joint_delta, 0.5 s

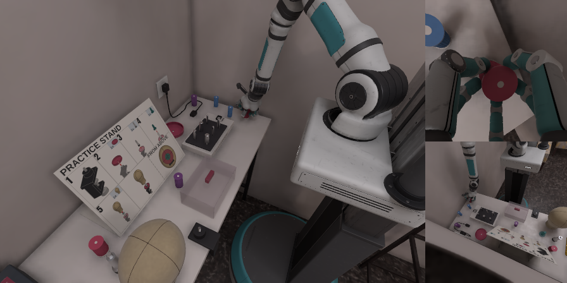R joints 38 53 117 29 -20 98, 452 -361 52, 26 -41 -87, -95 -28 -15, 37, tips 0 -25 146, 27 -9 146, 16 22 146, -16 23 146, -26 -9 146. Torso joints 836. Base. Camera 204 607 772, 30 -65 -70, -90 -44 3

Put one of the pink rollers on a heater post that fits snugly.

R471393559556547422485t500510496i485506493m492488494r509487493l516506493 B500500500
